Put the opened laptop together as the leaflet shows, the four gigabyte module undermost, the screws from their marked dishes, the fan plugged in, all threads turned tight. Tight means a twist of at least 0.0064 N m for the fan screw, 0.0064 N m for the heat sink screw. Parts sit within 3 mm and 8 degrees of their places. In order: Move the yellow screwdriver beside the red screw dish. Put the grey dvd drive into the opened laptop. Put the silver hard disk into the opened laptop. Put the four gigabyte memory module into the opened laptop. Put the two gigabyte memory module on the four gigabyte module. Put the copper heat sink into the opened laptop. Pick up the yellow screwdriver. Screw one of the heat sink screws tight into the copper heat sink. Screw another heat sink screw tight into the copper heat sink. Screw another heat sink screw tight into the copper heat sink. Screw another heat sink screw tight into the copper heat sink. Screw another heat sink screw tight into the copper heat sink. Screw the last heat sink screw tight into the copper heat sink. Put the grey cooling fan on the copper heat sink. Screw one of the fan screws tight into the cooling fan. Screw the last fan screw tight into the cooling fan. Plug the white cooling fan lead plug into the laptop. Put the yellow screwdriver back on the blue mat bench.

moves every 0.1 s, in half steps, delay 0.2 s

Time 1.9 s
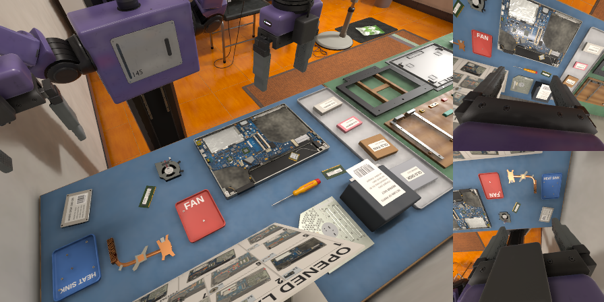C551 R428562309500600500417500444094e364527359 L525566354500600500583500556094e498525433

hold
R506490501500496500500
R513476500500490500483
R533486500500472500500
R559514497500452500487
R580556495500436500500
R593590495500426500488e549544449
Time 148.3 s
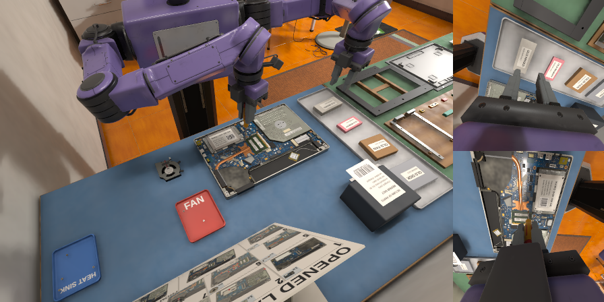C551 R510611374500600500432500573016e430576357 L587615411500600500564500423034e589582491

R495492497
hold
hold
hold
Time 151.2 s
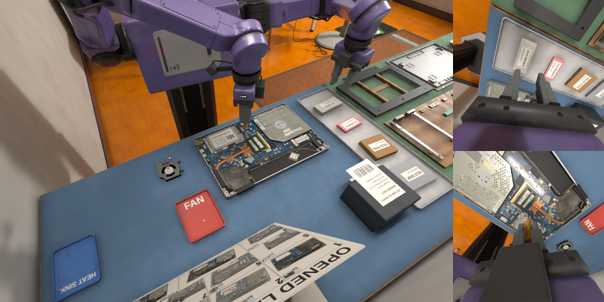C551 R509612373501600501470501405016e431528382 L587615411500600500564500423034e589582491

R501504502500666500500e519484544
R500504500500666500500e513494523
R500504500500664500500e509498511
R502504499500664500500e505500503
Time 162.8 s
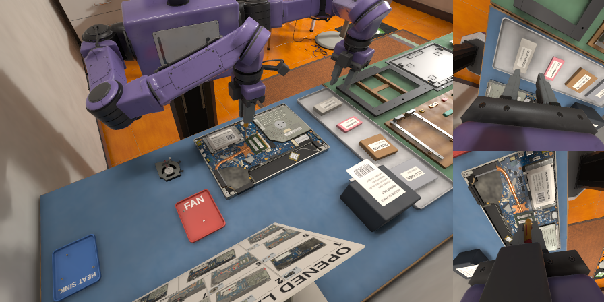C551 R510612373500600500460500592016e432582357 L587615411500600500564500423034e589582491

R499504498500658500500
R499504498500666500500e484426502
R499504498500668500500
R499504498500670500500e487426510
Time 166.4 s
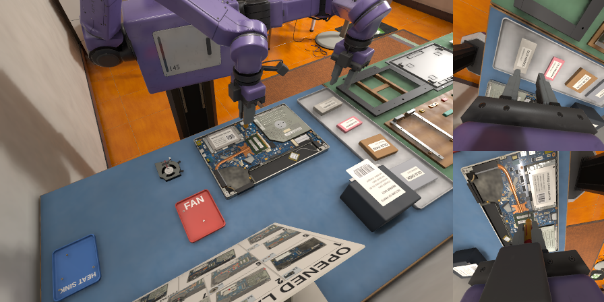C551 R510612373500600500456500590016e439521399 L587615411500600500564500423034e589582491

R498486501500360500500e465514433
R498488501500340500500e464524422
R498494501500334500500e464534416
R497498500500332500500
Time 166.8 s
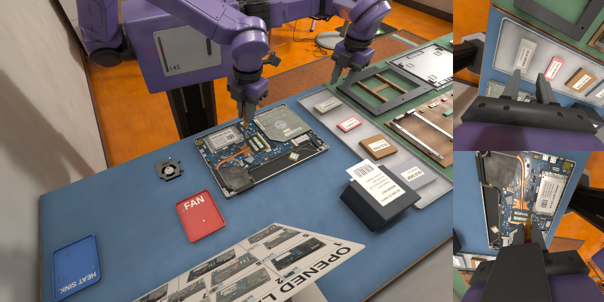C551 R510611374500600500419500558016e436522395 L587615411500600500564500423034e589582491

R497500500500332500500
R497500500501332502500e475552423
R499500498500332500500
R498500497500332500500e481564428
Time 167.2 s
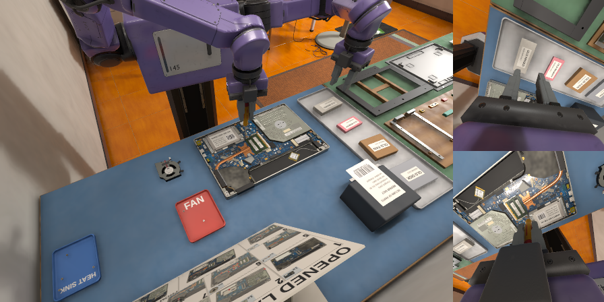C551 R509610374500600500404500474016e431527382 L587615411500600500564500423034e589582491

R499500496500332500500
R499500498500332500500e487570441
R500498497500330500500
R500500497500330500500e494574451
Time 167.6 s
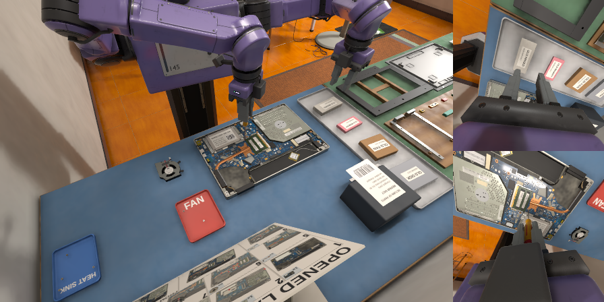C551 R509610374500600500460500408016e427536371 L587615411500600500564500423034e589582492

R500500497500330500500
R500500497500332500500e502578460
R500500497500332500500
R502500499500332500500e506580469
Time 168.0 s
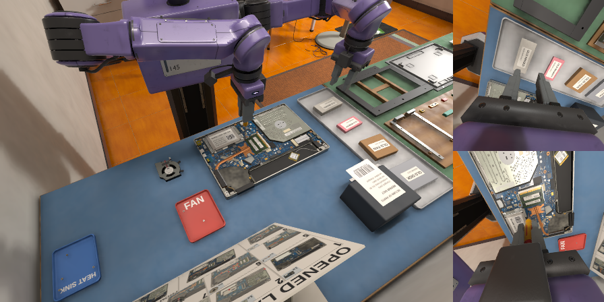C551 R509610373500600500547500412016e426547364 L587615411500600500564500423034e589582491

R502500499500330500500
R503500500500330500500e512580480
R503500500500330500500
R501500502500332500500e514580489
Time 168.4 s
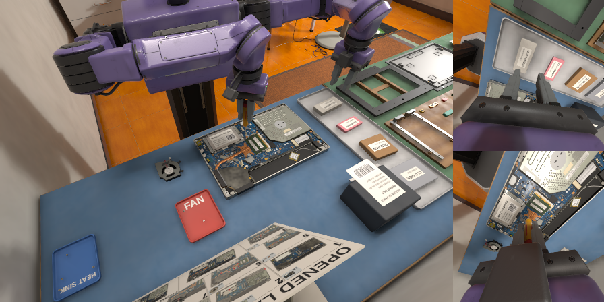C551 R509610373500600500598500482016e427559359 L587615411500600500564500423034e589582491

R501500502500332500500
R501500502500332500500e519576498
R501500502500330500500
R501500502500330500500
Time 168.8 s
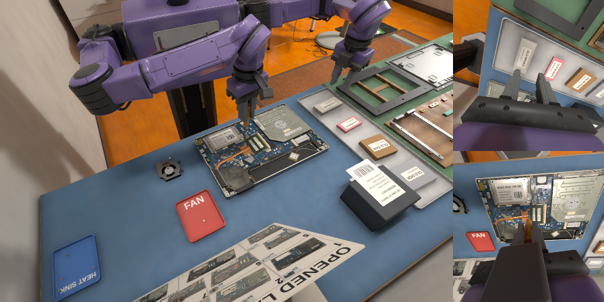C551 R510610373500600500576500565016e429570357 L587615411500600500564500423034e589582491

R501504502500330500500e514546504
R500508500500340500500e503524500
R498512501500380500500e497516500
R498514501500438500500e493506498
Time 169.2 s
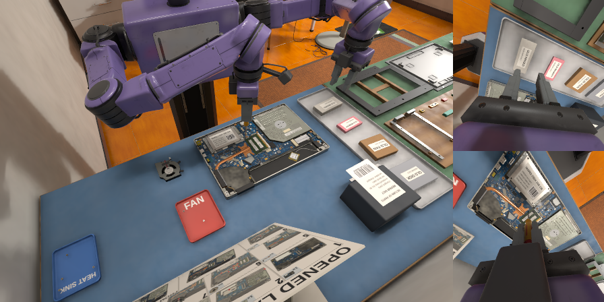C551 R510610373500600500496500600016e432580357 L587615411500600500564500423034e589583491

R498512501502518499500e493488498
R500508500500588500500e486462496
R500504497500636500500e488440497
R500504497500660500500
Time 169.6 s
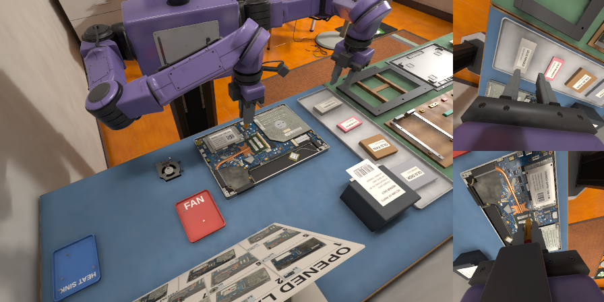C551 R510612373500600500467500594016e431582357 L587615411500600500564500423034e589582491

R500504497500668500500e484426502
R499504498500670500500
R498504497500670500500e487426510
R498504497500670500500
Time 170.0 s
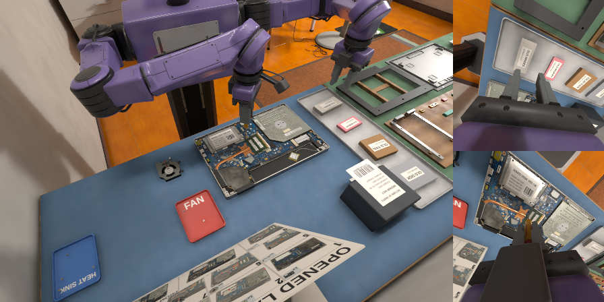C551 R510612373500600500545500589016e429572357 L587615411500600500564500423034e589582491

R497504500500670500500e491428517
R497504500500670500500
R497504500500670500500e495428527
R497504500500670500500
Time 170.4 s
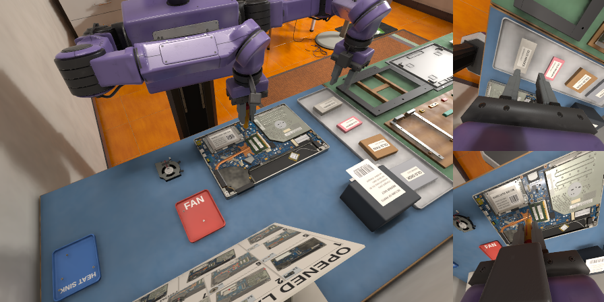C551 R510612373500600500598500520016e427560358 L587615411500600500564500423034e589582491

R497504500501672502500e503428536
R498504501501670502500
R498504501501670502500e507432545
R498504501501670502500
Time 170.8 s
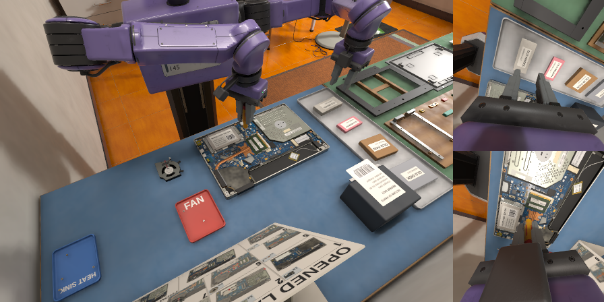C551 R509612373501600500577500436016e426549363 L587615411500600500564500423034e589582491

R500504503500670500500e513434556
R500504503498670501500
R500504503500670503500e521440565
R500504503501670502500
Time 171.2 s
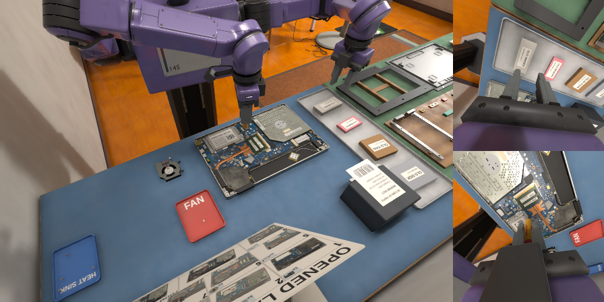C551 R509612373501600500498500400016e427538370 L587615411500600500564500423034e589582491

R501504502500670500500e525452567
R501504502500672500500e526458566
R501504502500670500500
R501504502500670500500
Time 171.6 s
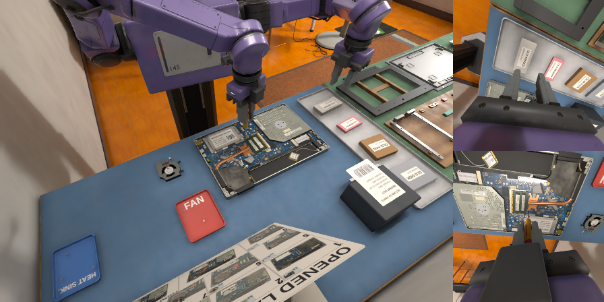C551 R509612374500600500421500439016e430529380 L587615411500600500564500423034e589582491

R502504499500670500500e528476565
R502504499500670500500e521486542
R502504499500670500500e520490538
R502504499500662500500
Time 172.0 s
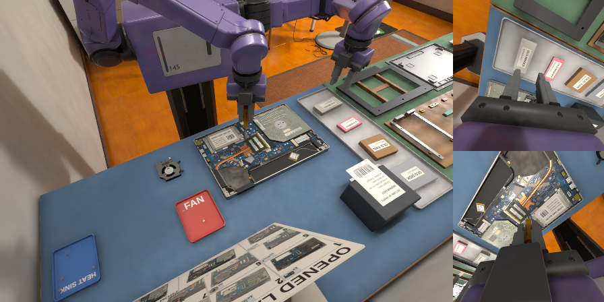C551 R510612374500600500403500524016e435523391 L587615411500600500564500423034e589582491

R500504500500620500500
R500504500498572501500
hold
hold
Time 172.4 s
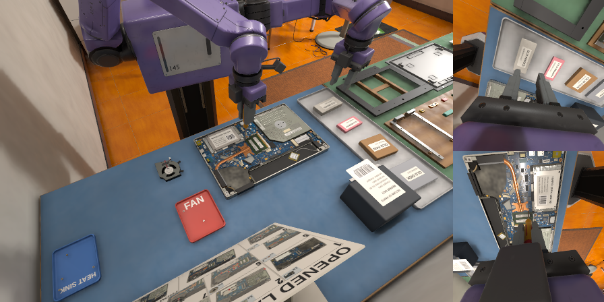C551 R510612373500600500449500586016e438521398 L587615411500600500564500423034e589582491

hold
hold
hold
hold
hold
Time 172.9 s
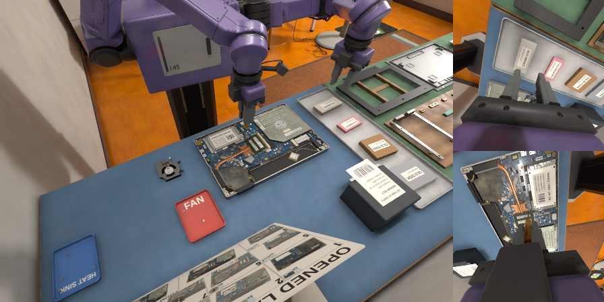C551 R510612373500600500456500590016e439521400 L587615411500600500564500423034e589582491

R498494501500450500500e485504474
R498486501500400500500
R498484501500356500500
R498488501501338502500e462526420
R498494501500334500500e466534415
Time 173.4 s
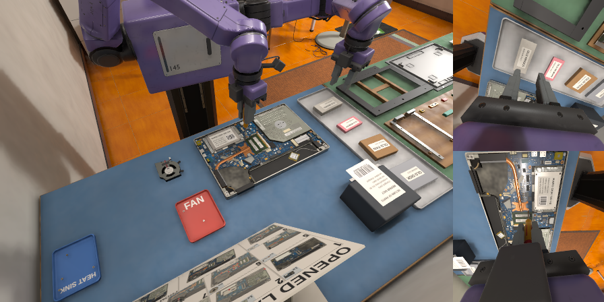C551 R510611374500600500433500574016e437521397 L587615411500600500564500423034e589582491

R497498500500332500500
R499498498500332500500
R498500497500332500500e473552424
R499498498500332500500
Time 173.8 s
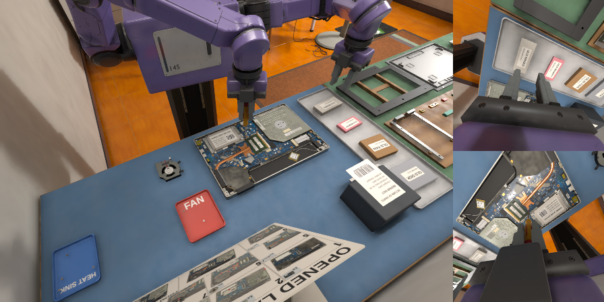C551 R509610374500600500400500496016e432526385 L587615411500600500564500423034e589582491

R499500498500332500500e480566429
R499500498500330500500
R499500498500330500500e487572439
R499504496500332500500
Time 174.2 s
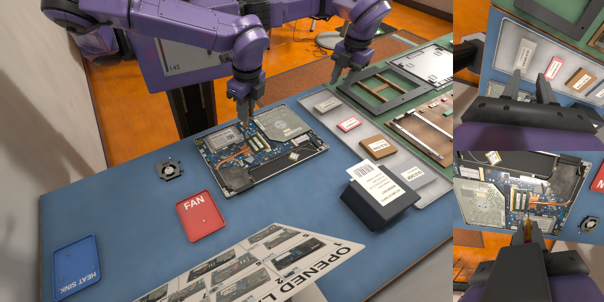C551 R509610374500600500441500419016e428534374 L587615411500600500564500423034e589582491

R499508496500340500500e494574451
R500514497500382500500e498558466
R500516500500436500500
R500512500500514500500
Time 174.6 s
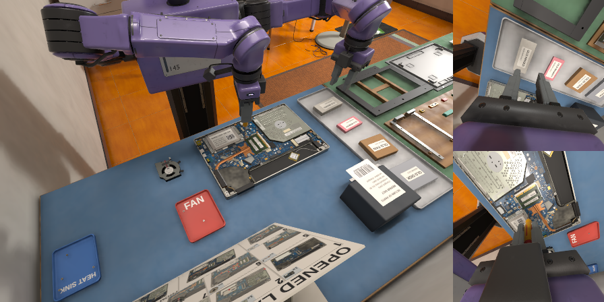C551 R509611373500600500524500403016e426544365 L587615411500600500564500423034e589582491

R500508503500578500500e504468518
R500504503498624501500e506450531
R500504503498644501500
R498504501500652500500
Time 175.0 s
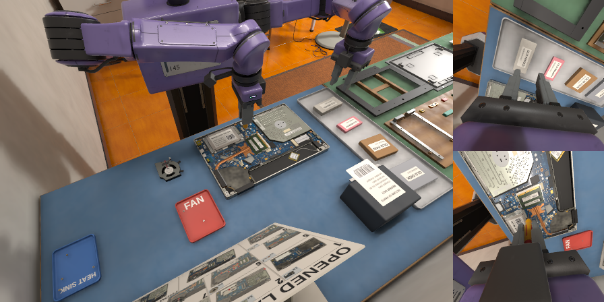C551 R509612373500600500520500402016e426547364 L587615411500600500564500423034e589582491

R500504500500654500500e512440551
R500504500500656500500
R500504500501656502500
R500504500500656500500e521448562
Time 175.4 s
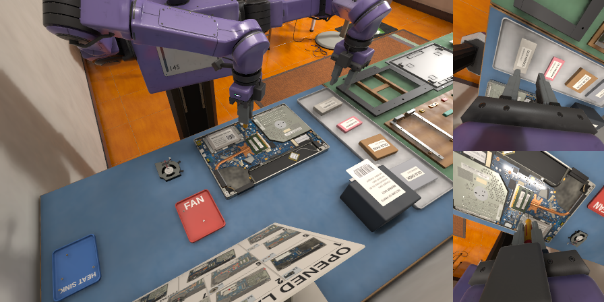C551 R509612374500600500445500416016e427537370 L587615411500600500564500423034e589582491

R501504502500656500500
R501504502500656500500
R500504500500658500500e529462572
R502504499500658500500
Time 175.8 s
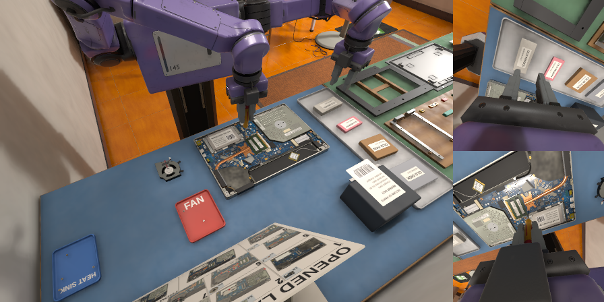C551 R509612374500600500402500482016e430529380 L587615411500600500564500423034e589582491

R502504499500650500500
R502504499500610500500
R500504500500566500500
hold
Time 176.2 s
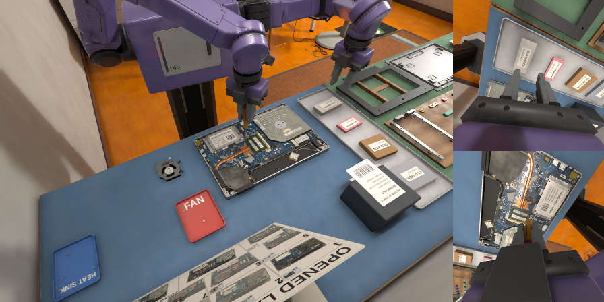C551 R510612374500600500419500558016e435524391 L587615411500600500564500423034e589582491

hold
hold
hold
R500504500
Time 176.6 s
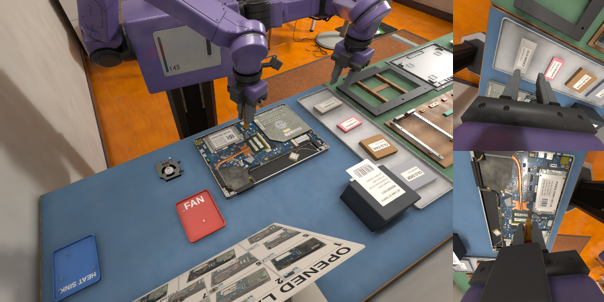C551 R510612374500600500432500573016e436522395 L587615411500600500564500423034e589582491

hold
hold
hold
hold
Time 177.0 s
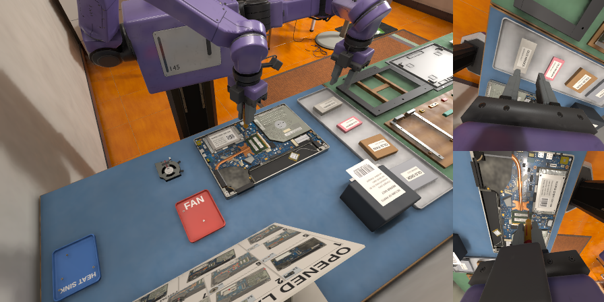C551 R510612374500600500432500573016e436522395 L587615411500600500564500423034e589582491

hold
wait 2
R493488495500496500500
R486472486500488500500e477494487
R462460464500464500500e451492467
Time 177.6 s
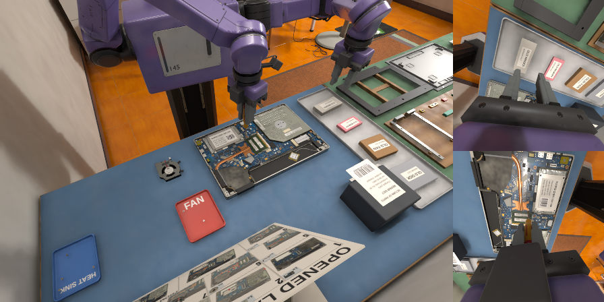C551 R510612374500600500432500573016e436522395 L587615411500600500564500423034e589582491

R437458440500440500500e426496449
R409466414500412500500e400504428
R389474394500392500500e380518416
R374480383500380503500e371532411
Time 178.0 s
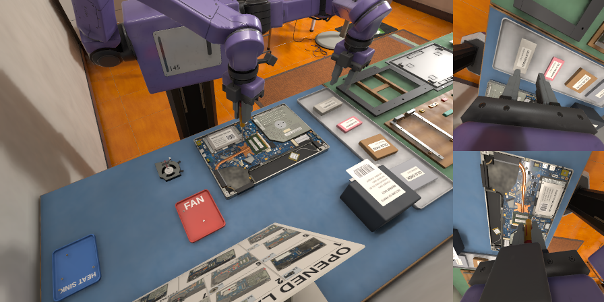C551 R506608370500600500422500563016e431521392 L587615411500600500564500423034e589582491

R368486377500374503500e366546414
R368490375500372503500e368558423
R367494373498372501500e373568432
R367496373498372501500e381576443
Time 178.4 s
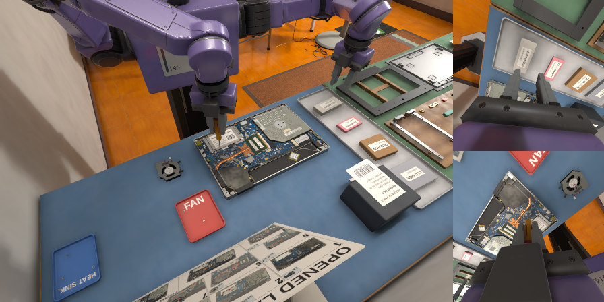C551 R488604353501600500400501509016e412525379 L587615411500600500564500423034e589582491

R366498372498372501500e389580453
R365500374498372501500e403582461
R366500372500372503500e415582470
R367502373500372503500
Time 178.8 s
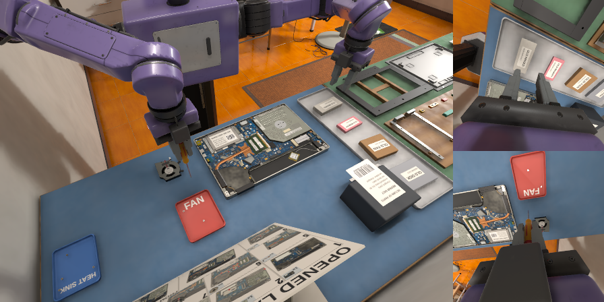C551 R468603334501600500417501444016e392536369 L587615411500600500564500423034e589582491

R367504373498370501500
R367508373498370501500
R367510373498372501500
R371512375498374501500e485564478
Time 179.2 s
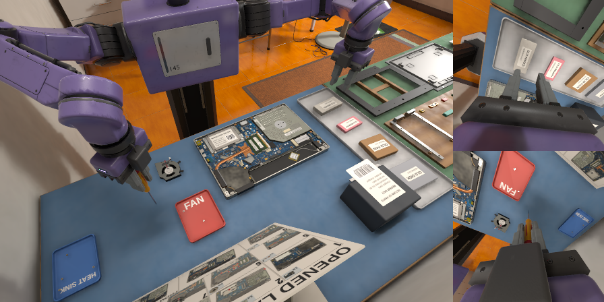C551 R448603315500600501471501404016e381548364 L587615411500600500564500423034e589582491

R378516380500380500500e500560477
R393520396500394500500e507556479
R412526414498414501500
R440530443498440501500
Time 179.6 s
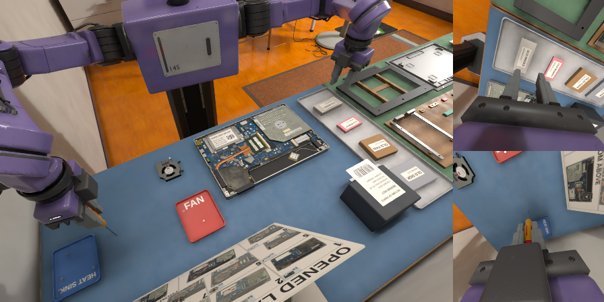C551 R429605296500600501537500407016e377557361 L587615411500600500564500423034e589582491

R464530464498464501500
R484522482
hold
hold
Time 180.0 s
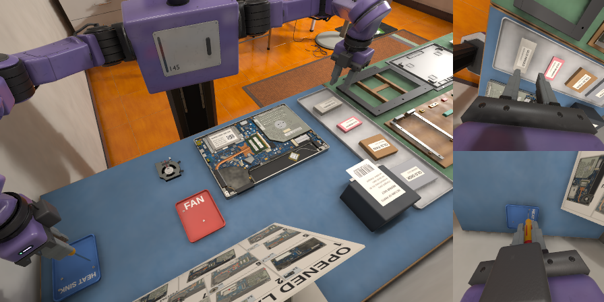C551 R417609285500600501569501428016e379563359 L587615411500600500564500423034e589582491

R500502500500498500500
hold
hold
R502508499
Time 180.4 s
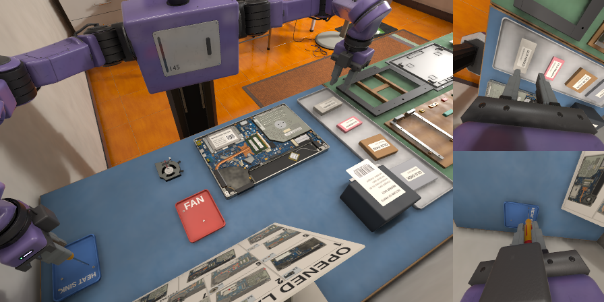C551 R416611284500600500571500430016e379564358 L587615411500600500564500423034e589582491

R502516499
R502520499
R503520500
hold
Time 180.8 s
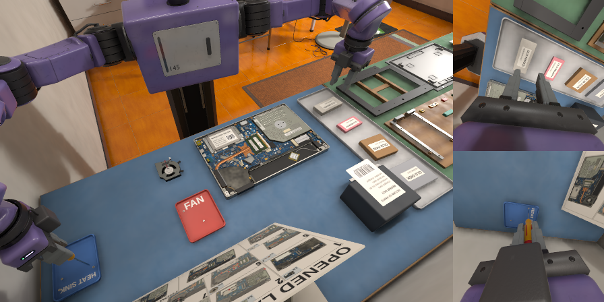C551 R416612284500600500572501430016e379565358 L587615411500600500564500423034e589582491

R503504500
R505484503499496498500
R514464512499488498500
R540454532499464498500
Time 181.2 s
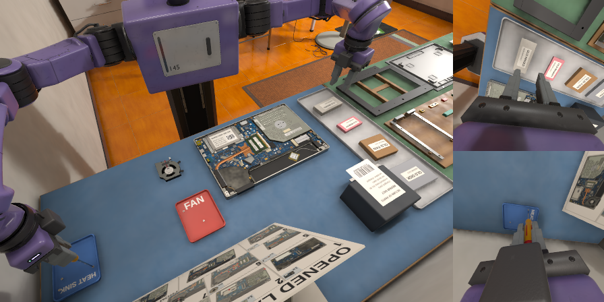C551 R417614284500600500572501430016e379566358 L587615411500600500564500423034e589582491

R570452557500440500500e493484508
R603460582501412502500e498490504
R625466600501394502500e506492501
R638474610501380502500e516496495
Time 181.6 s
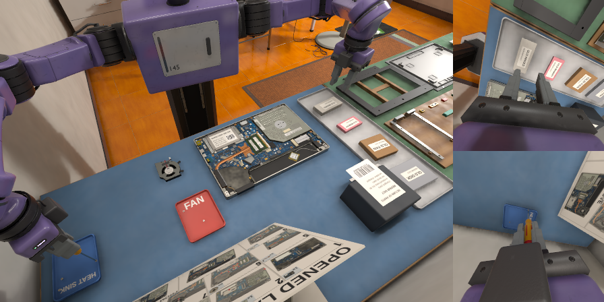C551 R421609287500600500581500441016e378563359 L587615411500600500564500423034e589582491

R644480615502374499500e528498491
R647484619502372499500e542502485
R650488619502372499500e556504481
R650490619502372499500e568506480
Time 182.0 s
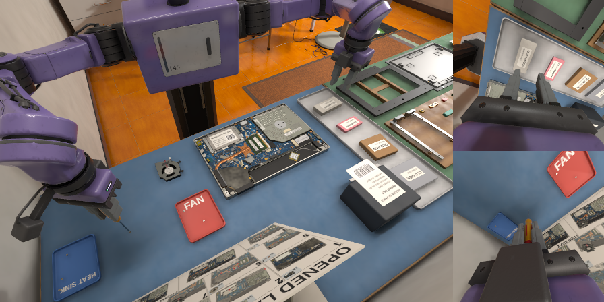C551 R441604303499600499600501495016e380562359 L587615411500600500564501423034e589582491

R650494619502372499500e582506478
R648496620502372499500e589512481
R647498621502372499500e603516482
R647500621500372500500e613522488
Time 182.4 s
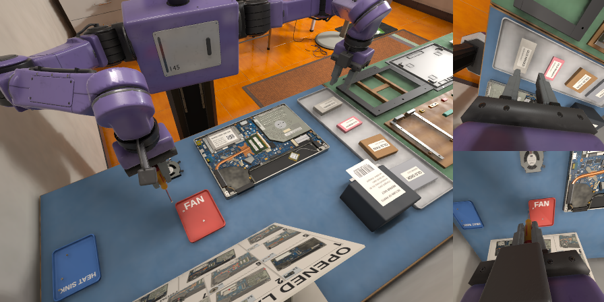C551 R464602320500600500580500559016e389563356 L587615411500600500564500423034e589582491

R647504621500374500500e623526495
R647508619500374500500e635532503
R644512618502376499500e635538513
R632516610502384499500e631542521
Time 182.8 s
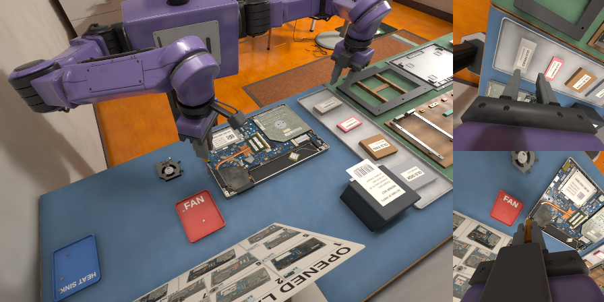C551 R486602339499600500525500597016e406565353 L587615411500600500564500423034e589582491

R617520596502398499500e616542528
R588526573500422497500e591542525
R561532551500444497500
R536532530499468498500
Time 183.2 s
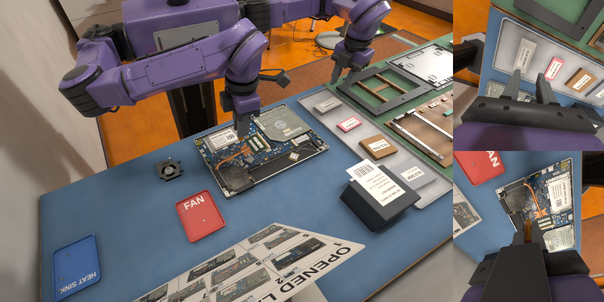C551 R507604356499600500463500593016e427571356 L587615411500600500564500423034e589582491

R517530515
R507520505500494500500
hold
hold
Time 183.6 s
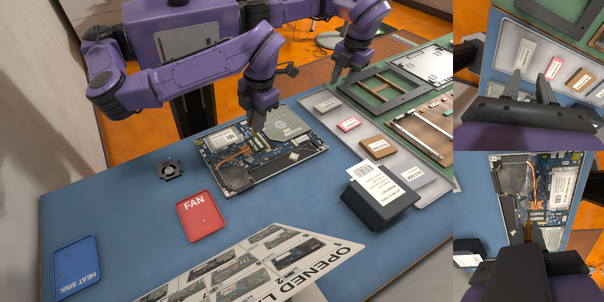C551 R515609362500600500441500581016e435576358 L587615411500600500564500423034e589583491

R500502500
hold
hold
R500502500
hold
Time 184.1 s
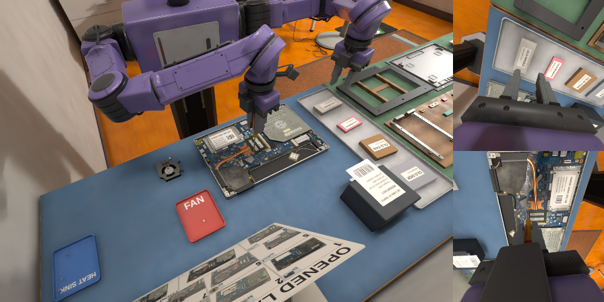C551 R516611363500600500441500580016e435577359 L587615411500600500564500423034e589583491

R500504500
R500504500
R500506500
hold
hold
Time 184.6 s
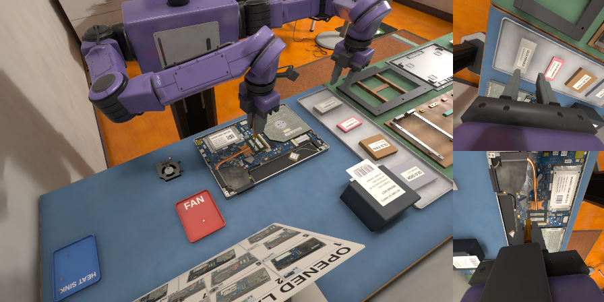C551 R516611363500600500441500581016e435578359 L587615411500600500564500423034e589583491

hold
hold
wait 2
R500496500
R499492498
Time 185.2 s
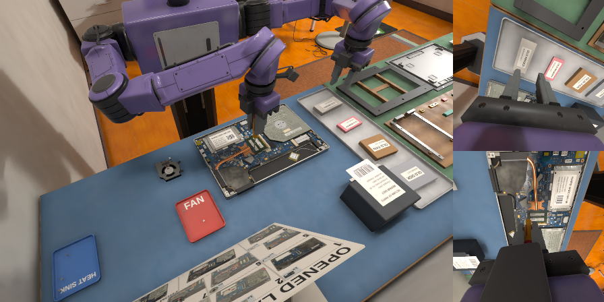C551 R516612363500600500441500581016e435578358 L587615411500600500564500423034e589583491

R496490498
R493490498
hold
hold
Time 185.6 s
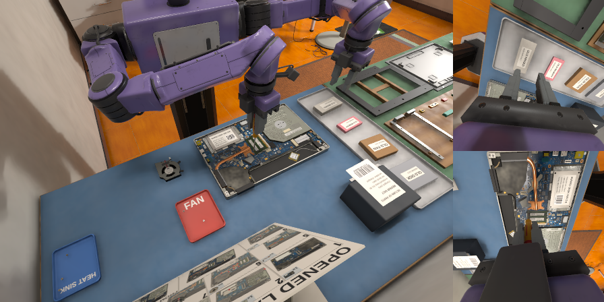C551 R516611362500600500441500581016e435577358 L587615411500600500564500423034e589583491

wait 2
R501502502
R504504502
R504506502
R503506500
